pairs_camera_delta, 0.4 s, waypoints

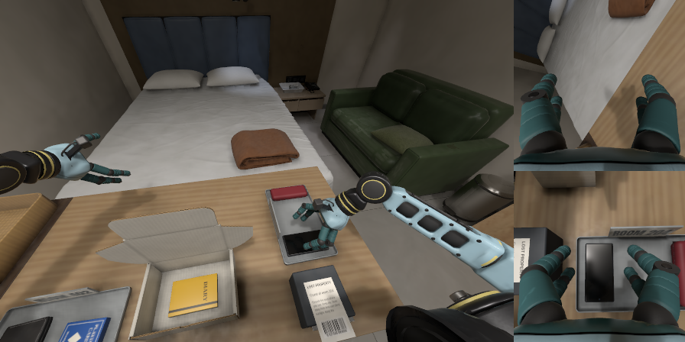R 147 179 513, -57 64 51, -16 -70 70, 77, tips 19 -47 131, 19 46 131, -19 46 131, -19 -46 131. L -436 -35 494, 4 -16 99, 58 81 10, 112, tips 19 66 131, 19 -66 131, -19 -66 131, -19 66 131. Base. Camera 1370, 0 -71 -70

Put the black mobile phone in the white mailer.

R: position x=+5 y=+53 z=+56 rotation rx=+0.1 ry=+0.4 rz=-0.3 grip=+1 thumb thumb_x=+0 thumb_y=+0 thumb_z=+0 index index_x=+0 index_y=+1 index_z=+0 middle middle_x=+0 middle_y=+1 middle_z=+0 ring ring_x=+0 ring_y=+0 ring_z=+0 | L: position x=+0 y=+0 z=+0 thumb thumb_x=+0 thumb_y=+0 thumb_z=+0 index index_x=+0 index_y=+0 index_z=+0 middle middle_x=+0 middle_y=+0 middle_z=+0 ring ring_x=+0 ring_y=+0 ring_z=+0
